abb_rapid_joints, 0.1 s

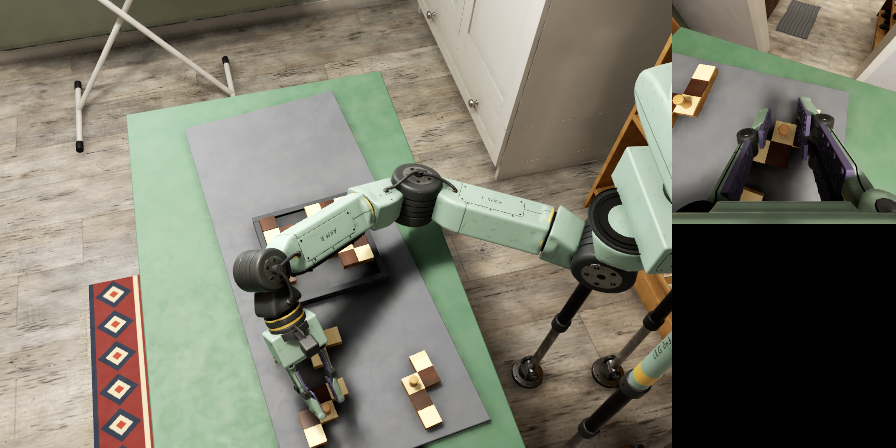R joints 28 90 -70 73 -53 94 -68, 743 219 83, -36 61 -71, 86 51 0, 30. Torso joints 578. Base. Camera 736 594 1163, -2 -55 -83, -100 5 -1
MoveAbsJ [28.1,89.6,-70.4,72.8,-52.7,94.4,-68.2], vmax, fine, tool0;
g_MoveTo 29.8;
Set_torso [578.2];
Set_base [0.0,0.0,0.0];

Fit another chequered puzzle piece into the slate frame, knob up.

MoveAbsJ [28.2,89.3,-70.6,72.9,-52.9,94.2,-68.4], vmax, fine, tool0;
